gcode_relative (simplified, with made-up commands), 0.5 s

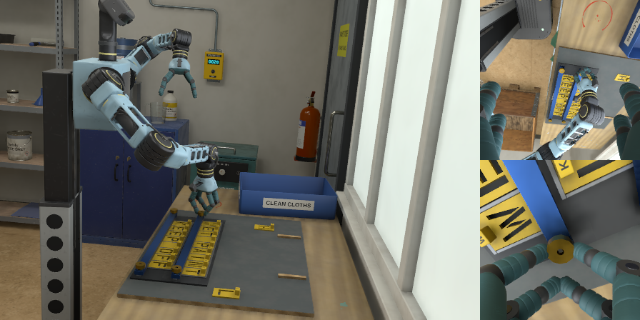R 418 -106 52, 3 8 -100, -83 56 2, 18, tips 18 -17 129, 19 18 131, -19 5 126, -19 -5 126. L 302 141 444, -1 -34 -94, 100 0 -1, 112, tips 19 66 131, 19 -66 131, -19 -66 131, -19 66 131. Base. Camera 330 -1801 652, 12 97 -23, 99 -10 7

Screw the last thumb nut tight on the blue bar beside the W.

T1 G91 G1 X3.5 Y-18.7 Z0.0 A-0.1 B0.2 C-60.7 S3.8
T1 M100 (thumb) -0.1 -2.4 1.8
T1 M100 (index) 0.0 3.5 2.6
T1 M100 (middle) 0.0 2.5 1.8
T1 M100 (ring) 0.0 -2.6 2.9
